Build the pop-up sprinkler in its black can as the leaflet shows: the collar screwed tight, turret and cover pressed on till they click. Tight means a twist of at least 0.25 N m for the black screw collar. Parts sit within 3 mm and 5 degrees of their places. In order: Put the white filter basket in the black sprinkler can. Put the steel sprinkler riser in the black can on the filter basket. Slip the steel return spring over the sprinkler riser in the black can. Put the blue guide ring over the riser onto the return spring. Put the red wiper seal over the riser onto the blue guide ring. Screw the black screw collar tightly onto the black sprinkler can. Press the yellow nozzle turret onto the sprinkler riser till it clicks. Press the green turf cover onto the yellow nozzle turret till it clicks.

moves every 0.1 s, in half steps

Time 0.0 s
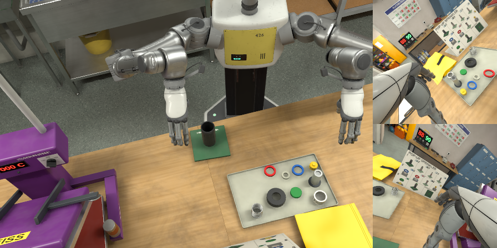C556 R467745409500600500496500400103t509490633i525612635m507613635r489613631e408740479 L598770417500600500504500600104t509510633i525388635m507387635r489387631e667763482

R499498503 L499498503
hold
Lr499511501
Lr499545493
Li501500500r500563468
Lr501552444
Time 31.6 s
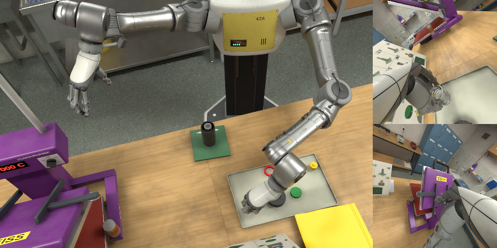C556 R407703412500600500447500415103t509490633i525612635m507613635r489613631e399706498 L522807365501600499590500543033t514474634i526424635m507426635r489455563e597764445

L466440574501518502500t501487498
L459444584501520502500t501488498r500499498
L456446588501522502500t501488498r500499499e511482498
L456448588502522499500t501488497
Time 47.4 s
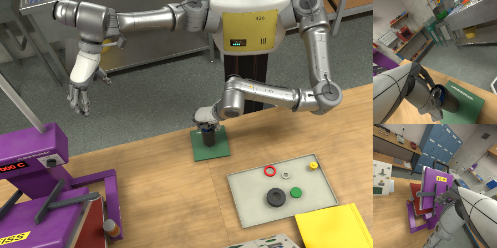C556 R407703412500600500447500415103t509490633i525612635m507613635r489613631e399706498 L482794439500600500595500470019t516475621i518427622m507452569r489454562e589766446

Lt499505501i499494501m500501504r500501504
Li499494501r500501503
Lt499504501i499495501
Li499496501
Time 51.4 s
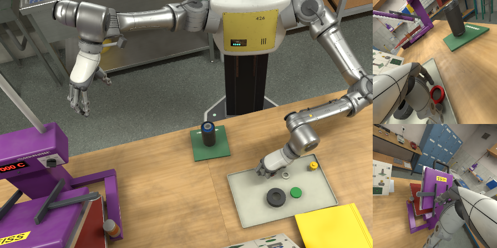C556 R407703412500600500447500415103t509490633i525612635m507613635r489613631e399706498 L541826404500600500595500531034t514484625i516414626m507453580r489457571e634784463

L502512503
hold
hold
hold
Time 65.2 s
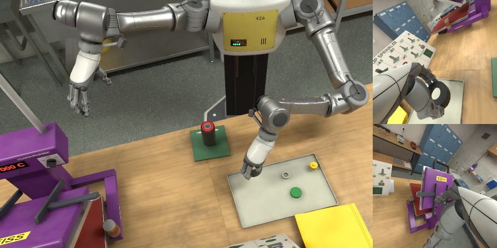C556 R407703412500600500447500415103t509490633i525612635m507613635r489613631e399706498 L521798399500600499556501583059t512487634i526412635m507411635r489454560e615777452

L435452571500490500500t502470494
L434454574503492501500t502470494e443478481
L434456574502492499500t502469494i498516498
L433460575500490500500t502469494
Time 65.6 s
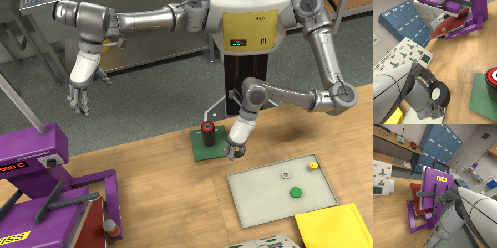C556 R407703412500600500447500415103t509490633i525612635m507613635r489613631e399706498 L507789414500600499550501586059t512487634i526412635m506411635r489454560e604773448

L431464576500490500500t502470494m500515497
L430470578502490499500t502470494
L430474578502490499500t502469494e421466491
L433482575500490500500t502469495e436438488
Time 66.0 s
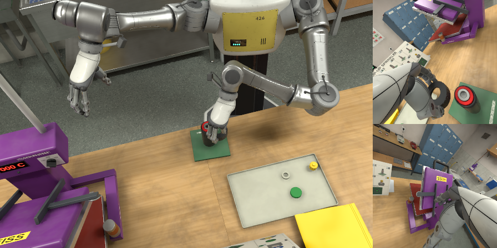C556 R407703412500600500447500415103t509490633i525612635m507613635r489613631e399706498 L492783430500600500543500590059t512487634i526412635m507411635r489454560e587768446

L438490569500490500500t502469495e449424489
L454502553500492500500t502469494e459436494
L475516531501494502500t502469494e479464498
L491518516501496502500t502469494e488494501
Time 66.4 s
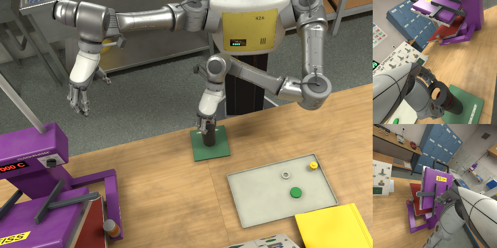C556 R407703412500600500447500415103t509490633i525612635m507613635r489613631e399706498 L483785439500600499538500593059t512487634i526412635m507412635r489454560e578756445

Lt502469494
Lt502469494
Lt502469494
Lt502469494
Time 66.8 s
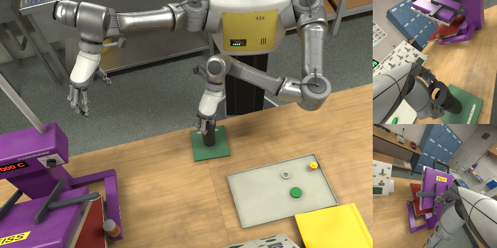C556 R407703412500600500447500415103t509490633i525612635m507613635r489613631e399706498 L483786439500600500538500593059t512487634i526412635m507412635r489454560e578756445

L502502503t502469494
L502508503t502469494
L503512505t502469494
L502512503t502469494
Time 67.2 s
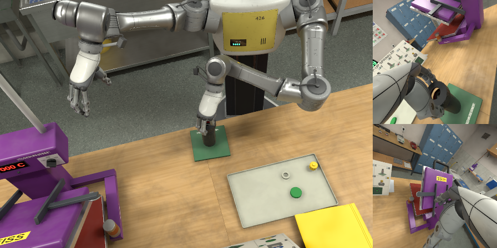C556 R407703412500600500447500415103t509490633i525612635m507613635r489613631e399706498 L483788440500600500538500593059t512487634i526412635m507412635r489454560e578757445

L502512503t502469494
L502510503t502469494
L502508503t502469494
L503508501t502469494
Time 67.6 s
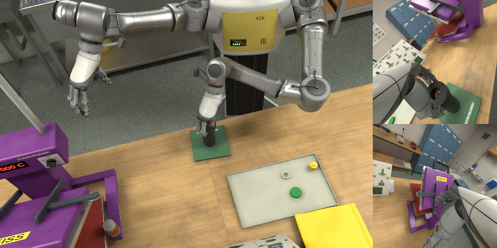C556 R407703412500600500447500415103t509490633i525612635m507613635r489613631e399706498 L483790440500600500538500593059t512487634i526412635m507412635r489454560e578759445

L503508501t502469494
L502506503t502469494
L501506502t502469494m500514497
Lt502469494
Lt502469494
Lt502469494
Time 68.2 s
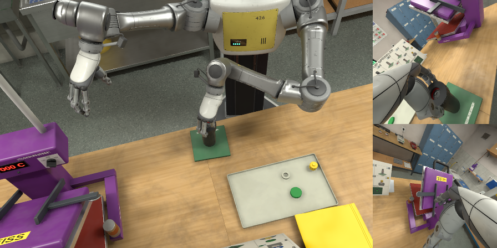C556 R407703412500600500447500415103t509490633i525612635m507613635r489613631e399706498 L483791439500600499538501593059t512488634i526412635m507412635r489454560e579760445

Lt502469494
L502504503500508500500t503463492i498518497m500517496
L502504503500524500500t503462491i498519497
L501506502502550499500t503462491
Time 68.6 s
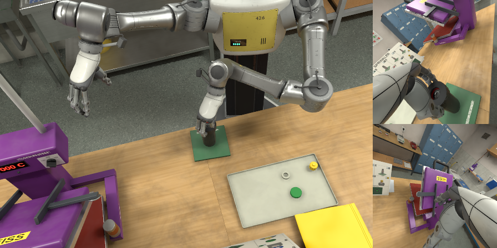C556 R407703412500600500447500415103t509490633i525612635m507613635r489613631e399706498 L483791439500600499548501587059t512488634i526413635m506412635r489454560e580760445

L501506502502580499500t503462491
L502506503502602499500t503462491
L502506503501610502500t503462491
L501506502501610502500t503462491
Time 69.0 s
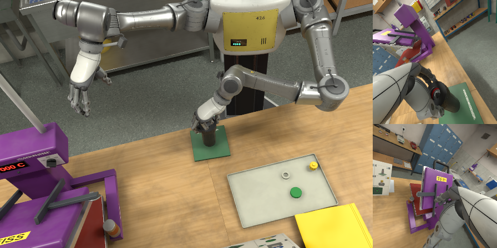C556 R407703412500600500447500415103t509490633i525612635m507613635r489613631e399706498 L483791440501600499594500534059t512488634i526413635m506412635r489454560e593758444

L501504502503610501500t503462491
L501504502503610501500t503462491
L501504502503610501500t503462492
L501504502502610499500t503462492
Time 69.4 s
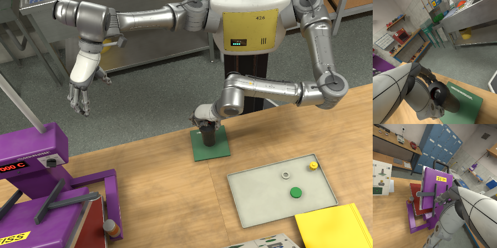C556 R407703412500600500447500415103t509490633i525612635m507613635r489613631e399706498 L483791440500600499590500456059t512488634i526413635m507412635r489454560e590754444

L501504502500610500500t503462492
L501504502500610500500t503462492
L499504503502612499500t503462491e377476519
L499504503501612497500t503462491e372438525
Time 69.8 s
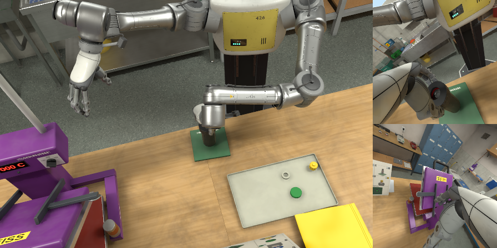C556 R407703412500600500447500415103t509490633i525612635m507613635r489613631e399706498 L483791440499600500540500408059t512488634i526413635m507412635r489454560e570752446

L499504503499610498500t503462491e375408533
L499502503499610498500t503462492e375410547
L499502503499610498500t503462492e378420559
L499502503499600498500t503462491e400446556
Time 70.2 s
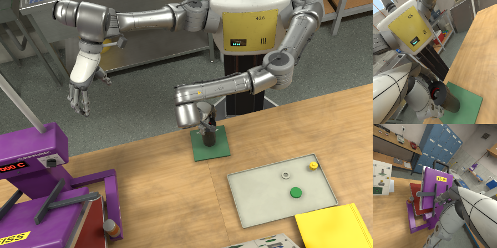C556 R407703412500600500447500415103t509490633i525612635m507613635r489613631e399706498 L483791439499600500454500411059t512487634i527413635m507412635r489454560e547734454

L499502503499580498500t503462491
L501502504499548498500t503462491e463496523
Lt503462491i497519497
Lt503462491
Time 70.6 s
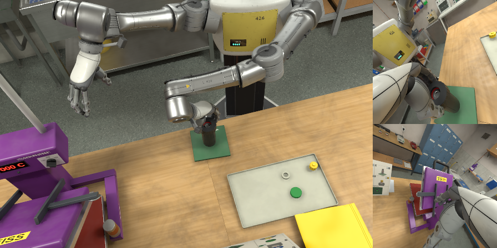C556 R407703412500600500447500415103t509490633i525612635m507613635r489613631e399706497 L483791439500600500431500428059t512487634i526412635m507412635r489454560e540729459

Lt503462491
Lt504462491
Lt501480498i498510500m500509499
Lt500501500i500501500m500501500
L501502504498498501500i500499500m500499500
hold
Lt500500499
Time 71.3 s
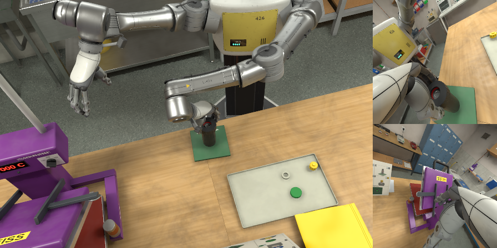C556 R407703412500600500447500415103t509490633i525612635m507613635r489613631e399706498 L483792439500600499431500427063t512489634i527410635m507410635r489454560e540729459

L501500504500498500500t500501500i499500500m500499500
L502498503500490500500t499504500i499496500m500496500
L504498502501478502500t499508500i499492500m500491500r500502505
L506498501501454502500t499506500i499490500r500501506e518502490
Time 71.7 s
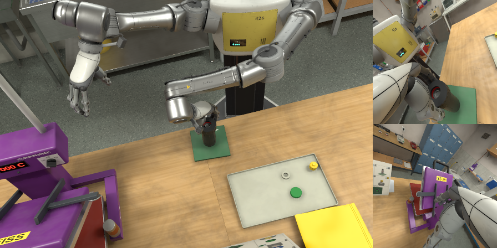C556 R407703412500600500447500415103t509490633i525612635m507613635r489613631e399706498 L483792440500600500435500424069t512492634i526407635m507407635r489454560e541730458

L506500501498422501500t500503500i500496500m500496500r500501506
L504498502498400501500t500499500i500501500m500501500r500501506e568490468
L505498504501392502500
L505496504501388502500r500501503
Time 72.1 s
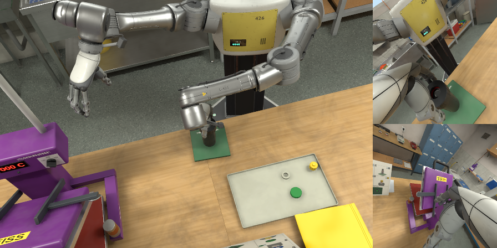C556 R407703412500600500447500415103t509490633i525612635m507613635r489613631e399706498 L483792439501600499488499401078t511496633i526402635m507402635r489456569e554727452

L504496502502390503500
L504496502501390504500r500500501
L502496503501390504500e595442498
L503496505501390504500
